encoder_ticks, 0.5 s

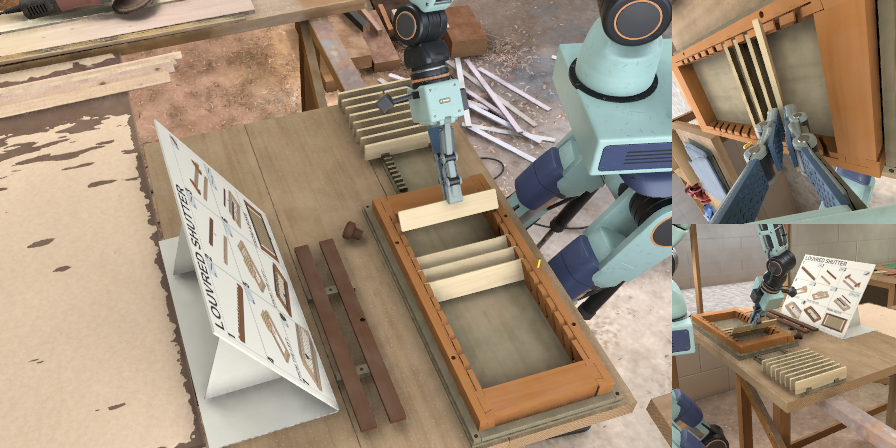R joints 9 29 9 134 53 43 -62, 328 165 91, -16 60 -78, 20 -76 -62, 4. Torso joints 338. Camera 548 1135 1056, -2 -69 -73, -100 5 -2
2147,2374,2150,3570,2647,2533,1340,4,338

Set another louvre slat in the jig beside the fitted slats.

2153,2403,2169,3574,2685,2516,1307,0,338
